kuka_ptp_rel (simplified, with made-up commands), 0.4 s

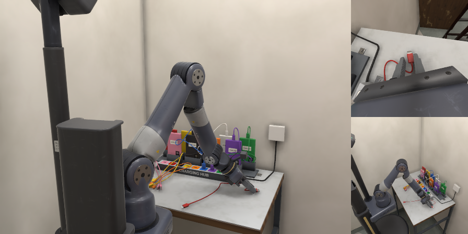R joints 32 47 104 69 -29 142, 436 -355 16, 24 -69 -69, -94 -33 0, 24. Torso joints 494. Base. Camera -804 -391 590, 94 27 -22, 27 -96 -1

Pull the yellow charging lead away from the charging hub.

PTP_REL {A1 -0.77, A2 -1.62, A3 1.42, A4 1.24, A5 -0.28, A6 -0.64}
